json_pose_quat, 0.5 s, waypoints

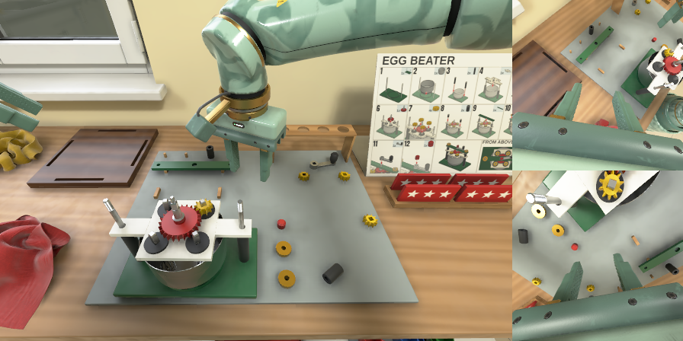R 514 12 996, 4 -2 -100, 43 90 -1, 50. L 540 366 1089, 30 -53 -79, -87 -48 0, 50. Base. Head 0 42. Camera 193 0 1279, 74 0 -67, 0 -100 0
{"right": {"position": [0.514, 0.012, 0.996], "rotation": [0.022, 0.222, 0.975, -0.008], "gripper": 0.050}, "left": {"position": [0.540, 0.366, 1.089], "rotation": [0.161, 0.816, -0.481, 0.277], "gripper": 0.050}, "base": [0.000, 0.000, 0.000], "head": [0.001, 0.732]}

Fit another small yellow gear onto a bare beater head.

{"right": {"position": [0.578, -0.058, 0.976], "rotation": [0.051, 0.049, 0.998, -0.001]}}
